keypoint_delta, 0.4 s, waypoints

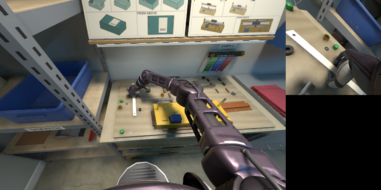R -65 526 435, 0 100 0, -100 0 -10, 18, tips 14 18 90, 14 61 91, 5 37 62, -8 34 56, -18 33 50. Base. Camera 544, 0 75 66, 100 0 0

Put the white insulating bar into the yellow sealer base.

R501503500493500500502500501t500501500i500500500m500500499l500500499 B500500500
